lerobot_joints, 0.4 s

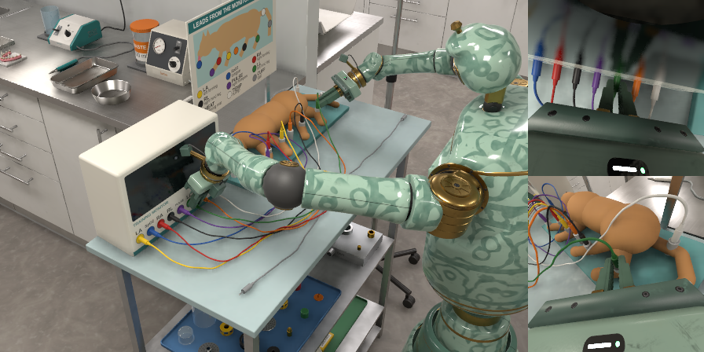R joints 89 56 -97 64 -35 48 -94, 663 -333 71, 56 68 -47, 77 -64 -1, 11. L joints 109 34 -117 71 -114 63 -159, 690 280 56, 46 7 -88, -7 -99 -11, 10. Torso joints 311. Base. Camera -142 1184 1003, 46 -67 -58, -83 -55 -2
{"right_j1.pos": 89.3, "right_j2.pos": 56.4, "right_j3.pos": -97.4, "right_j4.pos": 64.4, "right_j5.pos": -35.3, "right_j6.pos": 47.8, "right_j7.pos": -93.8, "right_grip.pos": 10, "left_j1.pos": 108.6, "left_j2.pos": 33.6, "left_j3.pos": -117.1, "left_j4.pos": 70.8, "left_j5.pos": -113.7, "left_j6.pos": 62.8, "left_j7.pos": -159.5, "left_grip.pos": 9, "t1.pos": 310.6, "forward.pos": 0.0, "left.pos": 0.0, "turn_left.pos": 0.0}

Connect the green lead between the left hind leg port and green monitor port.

{"right_j1.pos": 89.3, "right_j2.pos": 56.5, "right_j3.pos": -97.4, "right_j4.pos": 64.7, "right_j5.pos": -35.3, "right_j6.pos": 47.5, "right_j7.pos": -93.7, "right_grip.pos": 19, "left_j1.pos": 108.7, "left_j2.pos": 33.7, "left_j3.pos": -117.0, "left_j4.pos": 71.0, "left_j5.pos": -113.3, "left_j6.pos": 63.2, "left_j7.pos": -159.9, "left_grip.pos": 19, "t1.pos": 310.8, "forward.pos": -0.2, "left.pos": 0.0, "turn_left.pos": 0.0}
